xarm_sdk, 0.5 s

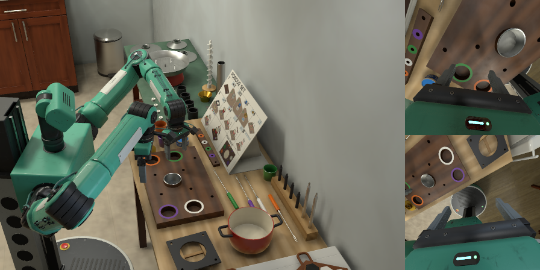R 402 -134 300, 0 0 -100, 0 -100 0, 110. L 469 221 95, 0 -1 -100, -68 -73 1, 80. Base. Camera 623 -1348 1309, -2 81 -58, 100 4 2
right.set_servo_cartesian([402.2, -134.4, 300.0, 180.0, 0.1, 0.0])
right.set_gripper_position(850)
left.set_servo_cartesian([469.4, 220.6, 94.6, 179.6, -0.5, -42.9])
left.set_gripper_position(618)
base.move(0.0, 0.0, 0.0)

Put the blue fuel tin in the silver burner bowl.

right.set_servo_cartesian([402.1, -134.4, 299.9, 180.0, 0.1, 0.0])
left.set_servo_cartesian([476.1, 348.7, 86.1, 179.9, 0.2, -44.5])
